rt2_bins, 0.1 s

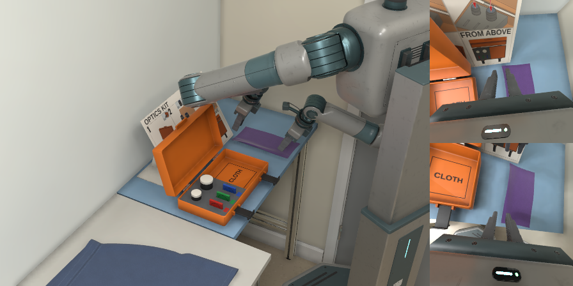R 394 65 76, 47 7 -88, 44 -88 16, 24. L 575 152 100, 40 4 -91, 44 -88 16, 24. Base. Camera -927 1266 1337, 68 -45 -58, -56 -83 0

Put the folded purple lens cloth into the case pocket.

0 128 128 129 129 128 128 207 127 128 129 128 128 128 206 128 128 128
